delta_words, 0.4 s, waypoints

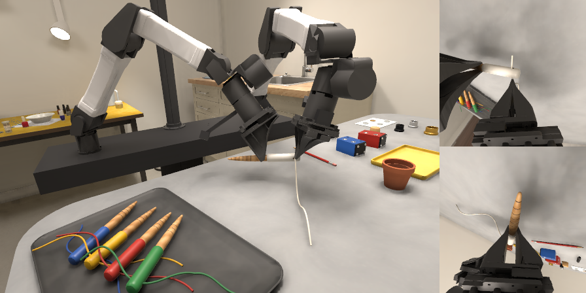R 87 246 582, 52 80 -31, 18 25 95, 15. L 169 232 549, -31 94 -12, 95 30 -9, 0. Camera 312, -2 34 94, 100 6 0

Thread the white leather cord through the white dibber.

R right 0 tipaway 0 close 5 L open 15
